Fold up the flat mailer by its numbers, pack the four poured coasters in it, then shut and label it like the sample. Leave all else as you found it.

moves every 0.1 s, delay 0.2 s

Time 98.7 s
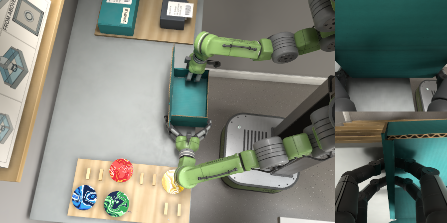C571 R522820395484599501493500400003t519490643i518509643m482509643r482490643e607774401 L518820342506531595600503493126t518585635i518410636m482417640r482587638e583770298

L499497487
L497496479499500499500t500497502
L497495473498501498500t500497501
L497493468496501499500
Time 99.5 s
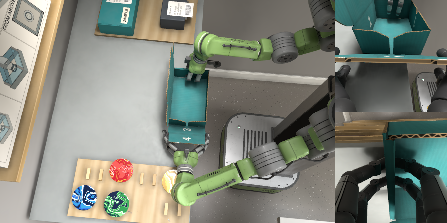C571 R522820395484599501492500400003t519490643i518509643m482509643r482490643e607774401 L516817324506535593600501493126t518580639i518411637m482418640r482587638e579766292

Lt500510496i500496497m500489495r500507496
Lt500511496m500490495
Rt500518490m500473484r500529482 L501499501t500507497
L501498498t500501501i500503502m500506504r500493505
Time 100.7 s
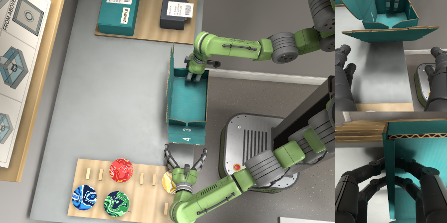C571 R522820395484599501492500400003t519490643i518509643m482509643r482490643e607774401 L515813307507539592599508490126t518573646i518427646m482429646r482571646e574761284

L501497499499504508500t500495500i500512500m500513500r500488500
L501497498500504511500t500493500i500512500m500512500r500488500
L501497498500505513500t500490500i500512500m500513500r500488500
L500496497500506514500t500490500i500512500m500513500r500488500
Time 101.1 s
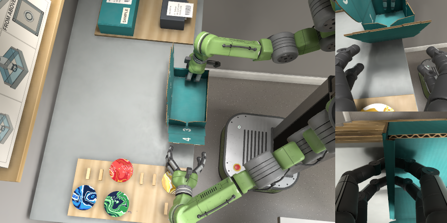C571 R522820395484599501492500400003t519490643i518509643m482509643r482490643e607774401 L515812305507540592597518485109t518566647i518441647m482443646r482557647e574761283

L500496497500506515500t500491499i500512500m500512500r500488500
L501496497500506515500t500491499i500512500m500512500r500488500
L501496498500506515500t500491500i500512500m500512500r500488500
L501496497500506515500t500490500i500512500m500512500r500488500
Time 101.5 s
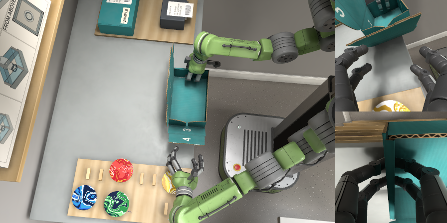C571 R522820395484599501492500400003t519490643i518509643m482509643r482490643e607774401 L514811304506541591589539477082t518554647i518455647m482458646r482543647e575762282

L501497497500506515500t500490500i500512500m500512500r500488500
L500498498500506515500t500490500i500512500m500512500r500488500
L500498499500506515500t500488500i500511500m500505500r500495500
Rt500519489i500476487 L501498498500506515500t500488500i500505500m500505500r500495500
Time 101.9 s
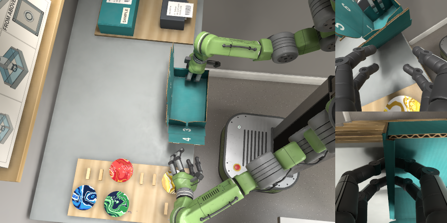C571 R522820395484599501492500400003t519490643i518509643m482509643r482490643e607774401 L514810302505542591575558469056t518542646i518469647m482472647r482529647e576763282

L501498498500506515500t500488500i500505500m500503500r500496500
L500498498500506515500t500489500
L500499498500505516500t500496499i500510498m500509498r500491498
L500499499500505515500t500499500i500501500m500501500r500499500
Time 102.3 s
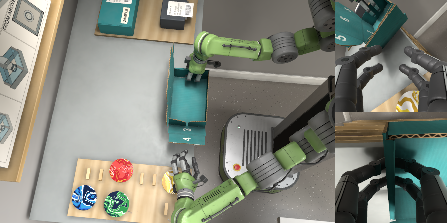C571 R522820395484599501492500400003t519490643i518509643m482509643r482490643e607774401 L514809301504543590557573463033t518527647i518478647m482478646r482522647e577764283

L501499499500505515500t500499500i500502500m500502500r500498500
L500499499500505515500t500490497i500511496m500511496r500489496
L500500499500506515500t500498500i500497500m500498500r500502500e501502500
L500500499500506516500t500500501m500496501
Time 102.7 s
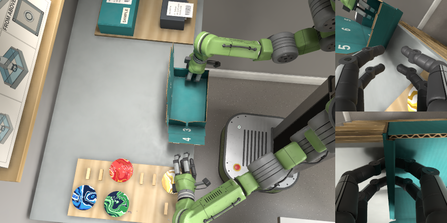C571 R522820395484599501492500400003t519490643i518509643m482509643r482490643e607774401 L514809300501544590535584459025t518523646i518482646m482481646r482519646e578767283

L500500499500505516500
L501500500500505515500r500504501
L501500499500505515500
L500500499500505515500
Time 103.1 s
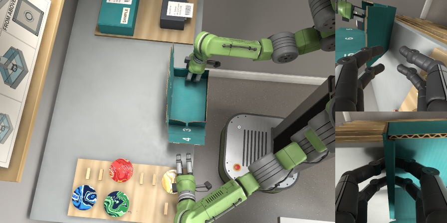C571 R522820395484599501492500400003t519490643i518509643m482509643r482490643e607774401 L513809300498543590511590457025t518521647i518480646m482480646r482520646e579769283

L500500499500505515500
L500500499500505515500
L500500500500504513500
L500500500499504510500
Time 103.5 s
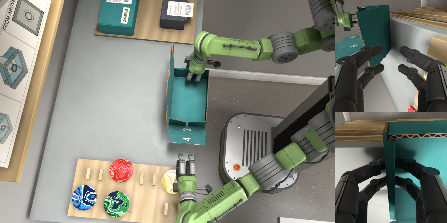C571 R522820395484599501492500400003t519490643i518509643m482509643r482490643e607774401 L513809299495543590487589457026t518521647i518479646m482480646r482521646e580772283

L501500500499503508500
Rr500530481 L501501502501502504500
L503508509503501497500
L504511516503501491500
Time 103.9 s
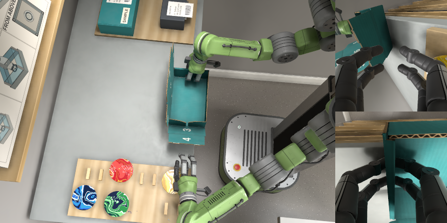C571 R522820395484599501492500400003t519490643i518509643m482509643r482490643e607774401 L513810299494542590472586458026t518521647i518479646m482480646r482521646e581774283

L504506520503501488500
L505499523502501488500
L505492525501500491500
L505487525500500494500
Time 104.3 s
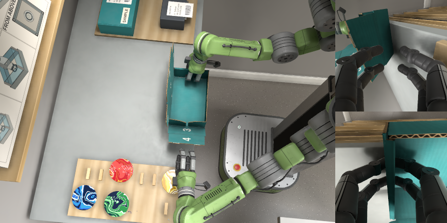C571 R522820396484599501492500400003t519490643i518509643m482509643r482490643e607774401 L514813306501538592483591462026t518521647i518479646m482480646r482521646e579774285

L505490526499500497500
L505494528
L505496529
L504496529499500500500
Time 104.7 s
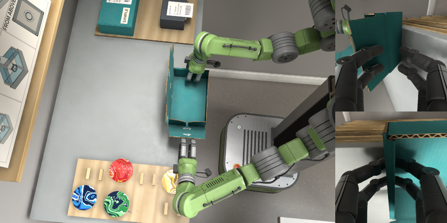C571 R522820396484599501492500400003t519490643i518509643m482509643r482490643e607774401 L516809317504539592491592462026t518521647i518479646m482480646r482521646e582774290

L504497529m500499500
L504498528
L504502527
L503506523
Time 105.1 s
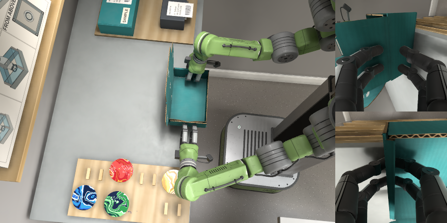C571 R522820396484599501492500400003t519490643i518509643m482509643r482490643e607774401 L517808330504540592491591460026t518521647i518479646m482479646r482521646e587776295

Ri501476488 L502512513500500500500i500500501
L501518506
L501519503
L501517502m500501500
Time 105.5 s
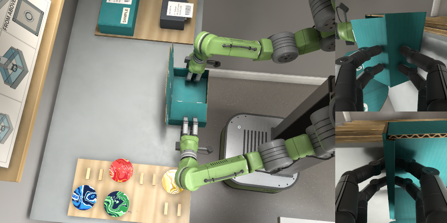C571 R522820396484599501492500400003t519490643i518509643m482509643r482490643e607774401 L518811337504540592491592461030t518521647i518475646m482479646r482521646e590779298

L502512501i500509500m500504500
L502506501496500500500i500513499m500508499
L503498503490499500500i500516498m500510499
L503492504483499501500i500518497m500512498
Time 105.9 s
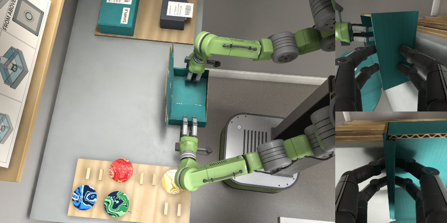C571 R522820396484599501492500400003t519490643i518509643m482509643r482490643e607774401 L518815337504539592490592461037t518521647i518468649m482471648r482521646e589780298

L503492506477499501500i500517496m500511498
L502495506473498502500i500514496m500508498
L502500506471498503500i500511497
L502505506471498504500
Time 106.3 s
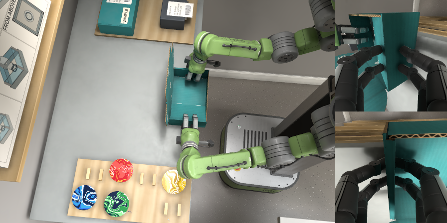C571 R522820396484599501492500400003t519490643i518509643m482509643r482490643e607774401 L518812339502562579490578439026t518521647i518479647m482481646r482521646e592778301

L503509506470497504500m500501500
L503511505470497505500m500500501
L502513504470497506500i500507499m500499501
L501513503471496506500i500506499m500499501
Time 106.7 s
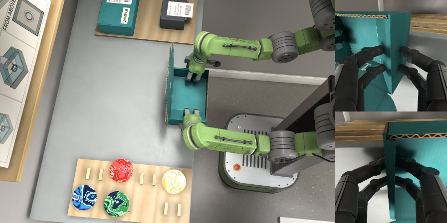C571 R522820396484599501492500400003t519490643i518509643m482509643r482490643e607774401 L518813341494589546489545411024t518521647i518482646m482483646r482521646e596776305

L501511503474496505500i500505499m500497500e499505512
L501509502480497504500i500503499m500497500
L501505500489499502500i500502500
L501502499i500501500
